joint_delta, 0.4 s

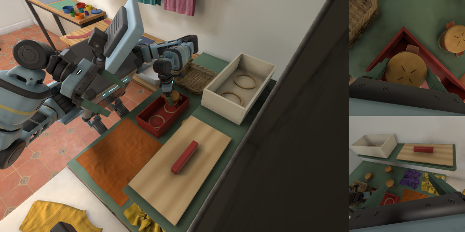R joints 154 49 -57 108 -86 91 -140, 478 -189 451, 73 38 -57, 46 -89 -1, 110. L joints 137 49 -86 136 -88 100 -63, 403 201 99, 22 12 -97, 49 -87 0, 89. Torso joints 287. Base. Camera 838 -379 817, -37 51 -78, 80 60 1

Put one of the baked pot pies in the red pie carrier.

L479500488507471490506497 B500500500
